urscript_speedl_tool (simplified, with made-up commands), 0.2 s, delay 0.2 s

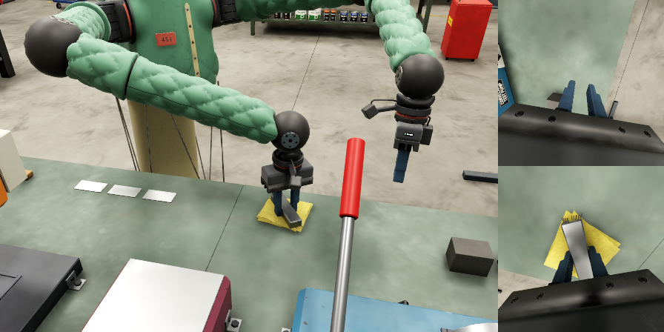R 78 618 774, 0 100 -1, -94 0 -33, 30. L 316 495 735, -6 98 -16, 35 17 92, 23. Camera 636, -1 54 84, 100 2 0

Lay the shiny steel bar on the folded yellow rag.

right: speedl(in_tool([-0.006, 0.007, -0.143, 0.00, 0.00, 0.00]), a=5)
right: rq_move(140)
left: speedl(in_tool([0.002, 0.000, -0.002, 0.00, 0.00, 0.00]), a=5)
left: rq_move(201)
